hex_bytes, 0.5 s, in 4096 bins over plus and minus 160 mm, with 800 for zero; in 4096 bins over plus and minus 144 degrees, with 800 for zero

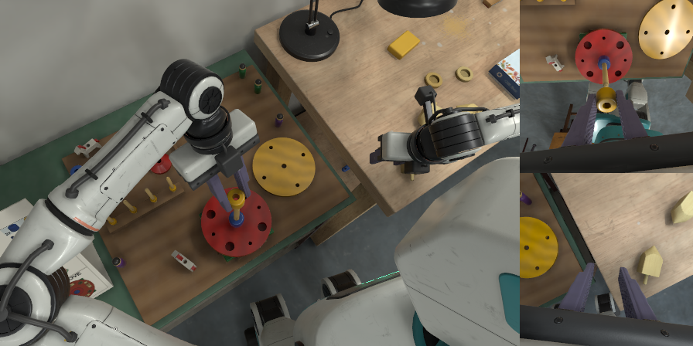R 325 717 305, 1 97 26, 100 0 -3, 42. L -4 634 187, 21 95 -25, 77 0 64, 33. Base. Camera 871, 6 94 35, 100 -7 0

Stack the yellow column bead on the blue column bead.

800800800800800800ABB82980E8A37FD8017EED29800800800
